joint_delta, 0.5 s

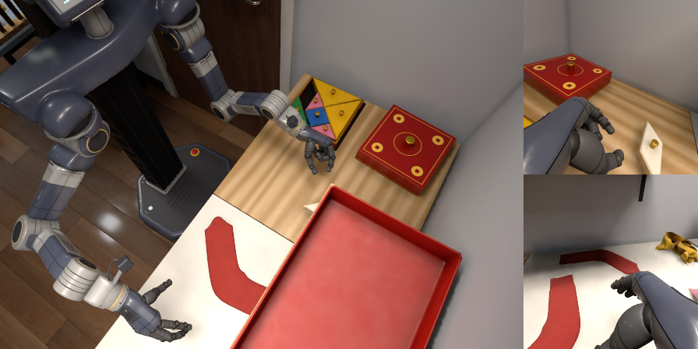R joints 88 63 -63 97 73 -69 38, 500 -422 930, 28 50 -82, 87 -50 0, 96, tips 15 -12 123, 21 106 124, 4 106 125, -13 107 122, -28 104 102. L joints -5 29 -4 99 -4 -71 68, 622 111 880, 48 -55 -68, -75 -67 1, 14, tips 15 -26 124, 15 -67 125, 6 -43 74, -10 -40 66, -22 -39 59. Torso joints 469. Base. Camera 744 -362 1806, -26 35 -90, 85 53 -4

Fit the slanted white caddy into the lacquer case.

R501499500501500500500500 L510591472310628613398499t500500500i500500500m500500500r500500500l500500500 B500500500
